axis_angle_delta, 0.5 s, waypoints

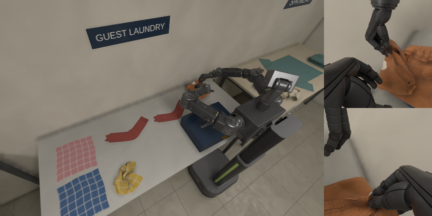R 664 -116 144, 15 14 -98, 73 65 21, 0, tips 13 36 105, 19 44 106, 3 42 106, -11 38 103, -23 40 92. L 572 -19 152, 25 -9 -96, -88 38 -26, 39, tips 12 -14 105, 18 -65 106, 4 -65 105, -10 -65 103, -23 -67 92. Base. Camera -134 838 1116, 54 -34 -77, -49 -87 5

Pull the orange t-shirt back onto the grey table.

right position: 0.0 0.0 0.0; rotation: 1.00 -0.06 -0.06 0.1; thumb: 0.8 4.8 -3.5; index: -0.4 -2.9 -1.7; middle: 0.1 -1.6 -0.9; ring: 0.0 0.0 0.0; little: 0.0 0.0 0.0
left position: 2.4 -4.1 -4.5; rotation: -0.26 -0.64 0.73 14.6; gripper: 3.8; thumb: 0.0 0.0 0.0; index: 0.0 0.0 0.0; little: 0.0 0.0 0.0
base: 0.1 0.0 0.0
